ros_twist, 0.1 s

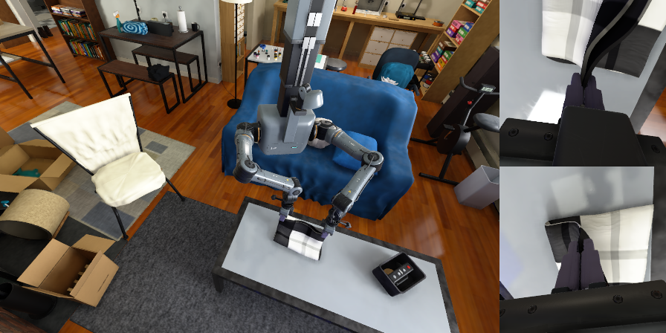R 427 -45 138, 12 -7 -99, -86 49 -14, 6. L 556 176 138, 12 -7 -99, -86 49 -14, 6. Base. Camera 1042 -383 1310, -66 12 -74, 12 99 5

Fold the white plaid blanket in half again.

right_twist: {linear: {x: 0.051, y: -0.021, z: -0.004}, angular: {x: 0.00, y: 0.00, z: 0.00}}
right_gripper: {position: 0.007}
left_twist: {linear: {x: 0.051, y: -0.021, z: 0.000}, angular: {x: 0.00, y: 0.00, z: 0.00}}
left_gripper: {position: 0.007}
cmd_vel: {linear: {x: -0.059, y: 0.019}, angular: {z: 0.00}}
